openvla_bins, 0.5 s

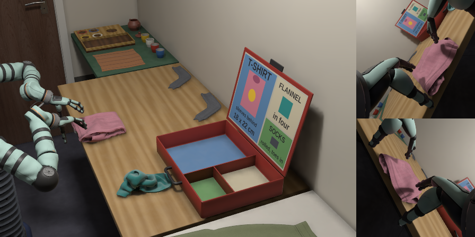R -431 64 1964, 31 75 59, 69 -60 41, 81, tips 13 -10 103, 18 89 104, 3 89 106. L -469 -17 2080, 38 71 59, -92 34 18, 81, tips 13 11 103, 18 -89 104, 3 -89 105. Base. Camera 1882, -2 -86 -51

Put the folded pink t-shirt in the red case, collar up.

143 128 132 135 136 115 254 128 128 128 128 128 128 128 128 128 128 134 138 129 129 126 255 128 128 128 128 128 128 128 128 128 128 128 128
